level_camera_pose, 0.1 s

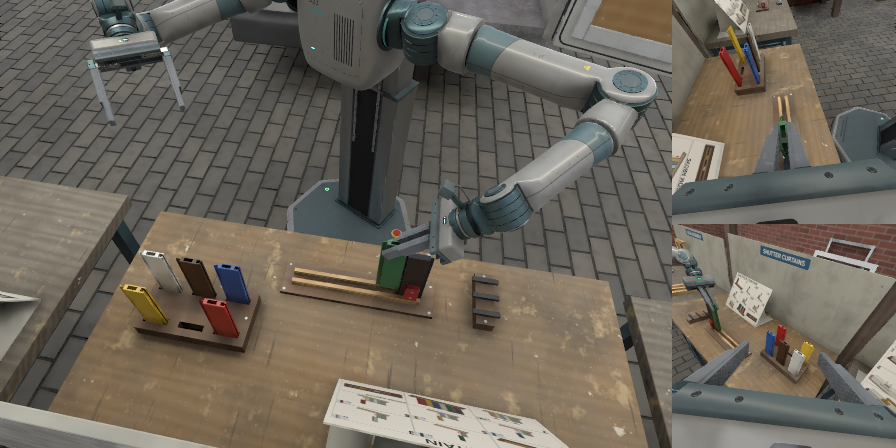R -387 560 726, 35 46 -81, -91 -4 -42, 128. L 127 754 513, -69 71 13, 18 -1 98, 12. Base. Camera 955, 1 79 61, 100 -1 0
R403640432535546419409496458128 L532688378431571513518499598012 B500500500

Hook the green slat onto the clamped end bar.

L532695378431571513518499598000
